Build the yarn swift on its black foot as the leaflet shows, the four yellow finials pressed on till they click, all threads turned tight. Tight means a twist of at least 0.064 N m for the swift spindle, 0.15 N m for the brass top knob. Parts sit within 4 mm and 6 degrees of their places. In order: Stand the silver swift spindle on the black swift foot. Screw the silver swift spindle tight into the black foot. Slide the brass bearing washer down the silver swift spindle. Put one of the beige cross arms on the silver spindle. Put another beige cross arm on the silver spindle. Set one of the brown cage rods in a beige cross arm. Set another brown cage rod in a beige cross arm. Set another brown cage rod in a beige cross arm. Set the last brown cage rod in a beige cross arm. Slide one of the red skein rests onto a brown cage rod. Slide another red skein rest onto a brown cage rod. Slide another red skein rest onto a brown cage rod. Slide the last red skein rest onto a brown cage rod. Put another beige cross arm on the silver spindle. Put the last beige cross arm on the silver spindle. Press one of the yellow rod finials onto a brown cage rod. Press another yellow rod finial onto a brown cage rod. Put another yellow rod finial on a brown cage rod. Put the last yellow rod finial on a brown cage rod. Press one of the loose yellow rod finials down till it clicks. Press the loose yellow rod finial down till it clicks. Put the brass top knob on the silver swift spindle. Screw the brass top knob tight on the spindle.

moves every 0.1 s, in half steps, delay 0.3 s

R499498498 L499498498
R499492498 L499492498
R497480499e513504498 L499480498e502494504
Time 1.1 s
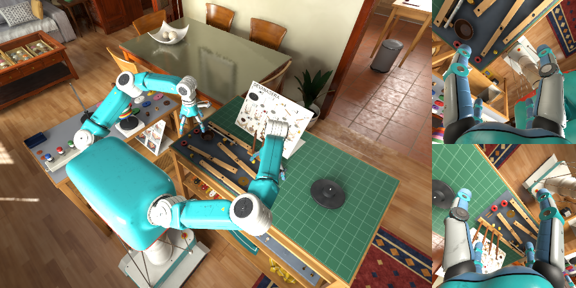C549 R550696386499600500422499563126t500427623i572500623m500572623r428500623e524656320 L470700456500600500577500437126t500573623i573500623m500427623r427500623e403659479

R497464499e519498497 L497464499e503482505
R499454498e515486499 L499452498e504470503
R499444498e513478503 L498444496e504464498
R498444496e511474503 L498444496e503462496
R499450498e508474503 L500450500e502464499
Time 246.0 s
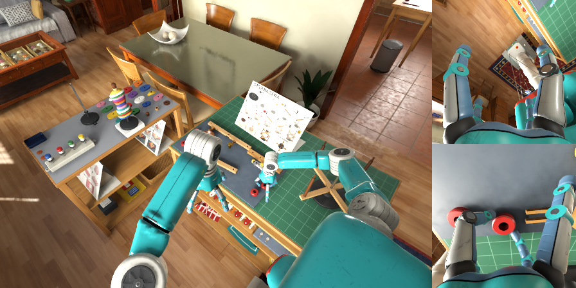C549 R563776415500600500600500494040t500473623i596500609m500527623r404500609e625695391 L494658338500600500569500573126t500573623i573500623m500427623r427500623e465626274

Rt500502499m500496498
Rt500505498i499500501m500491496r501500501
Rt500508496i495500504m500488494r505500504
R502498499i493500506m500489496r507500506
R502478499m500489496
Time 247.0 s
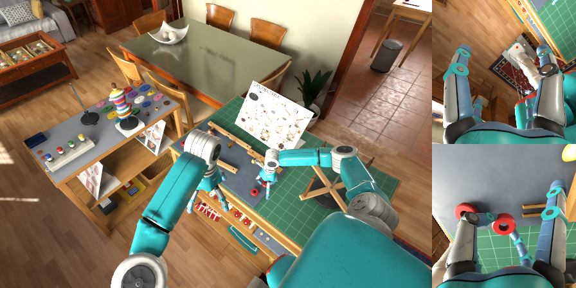C549 R563769415500600500600500493032t500477622i588500615m500522623r412500615e627692392 L494658338500600500569500573126t500573623i573500623m500427623r427500623e465626274

R560410516500558500500
R563406517498560501500i494500503r506500503
R565404516498562501500
R563406517498562501500
R568408519500562500500i497500501r503500501
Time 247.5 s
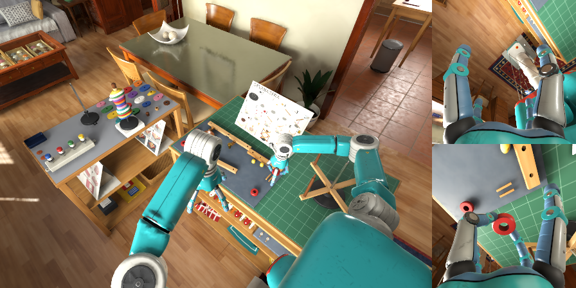C549 R576747419500600501588500453032t500477622i581500619m500522623r419500619e639678392 L494658338500600500569500573126t500573623i573500623m500427623r427500623e465626274

R571414520500562500500
R579426522500562500500
R587438525498562501500
R597450527498562501500
R602462528499562498500
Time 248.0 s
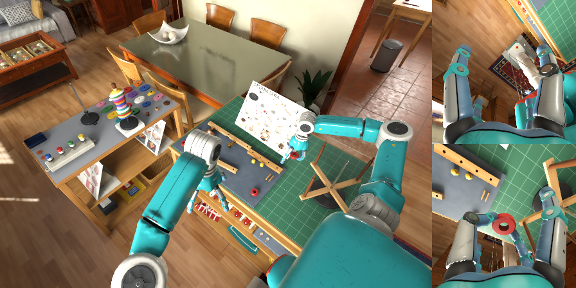C549 R594721424500600501547501412032t500477622i576500621m500522623r424500621e652655387 L494658338500600500569500573126t500573623i573500623m500427623r427500623e465626274

R601472529499556498500
R591480528500550500500
R566504518500536500500
R538526508500520500500
R515524503
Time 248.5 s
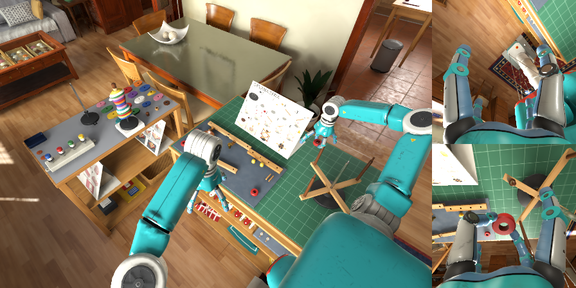C549 R620710432500600500492500400032t500477622i576500621m500522623r424500621e657633376 L494658338500600500569500573126t500573623i573500623m500427623r427500623e465626274

hold
R500502500502500499500
R501500497
R501502497500500500500
hold
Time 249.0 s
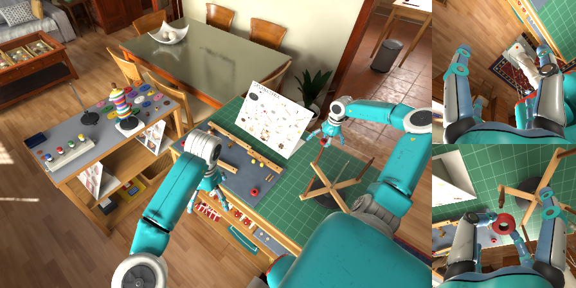C549 R627713435500600500479500402032t500477622i576500621m500522623r424500621e657631375 L494658338500600500569500573126t500573623i573500623m500427623r427500623e465626274

hold
hold
hold
hold
hold
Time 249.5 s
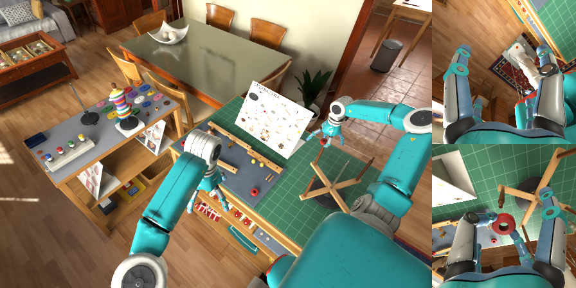C549 R627713434500600500478500402032t500477622i576500621m500522623r424500621e657631375 L494658338500600500569500573126t500573623i573500623m500427623r427500623e465626274

R499500498
hold
R500502500
hold
R503502501
